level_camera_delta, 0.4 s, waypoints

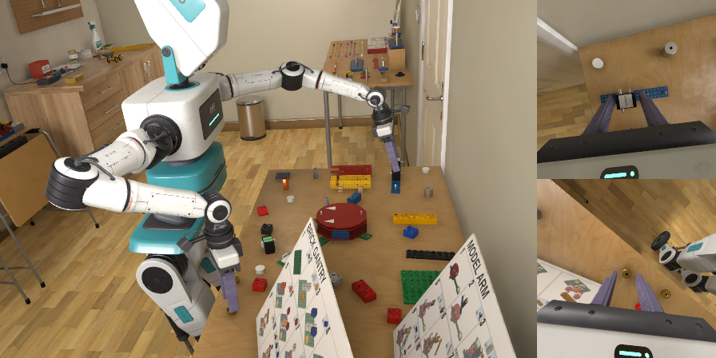R -173 766 970, 0 100 0, -35 0 94, 44. L 381 748 1627, 25 97 -7, -25 0 -97, 57. Base. Camera 1607, -4 42 91, 99 10 0

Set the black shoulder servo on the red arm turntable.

R500500500500500500500 L500500500500501499460 B500500500
